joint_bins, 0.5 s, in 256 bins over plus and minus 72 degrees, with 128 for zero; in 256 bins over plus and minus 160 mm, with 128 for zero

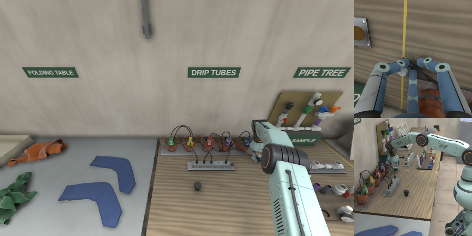R joints 21 67 39 -13 69 -81, 602 -315 850, -12 -23 -97, 41 87 -26, 20, tips 0 -18 146, 16 9 147, -16 9 147. Torso joints 282. Base. Camera 60 210 1550, 82 0 -58, 0 -100 0

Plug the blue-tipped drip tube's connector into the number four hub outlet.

128 129 128 128 128 128 37 128 128 128 128 128 128 128 128 128 128 128 128 128
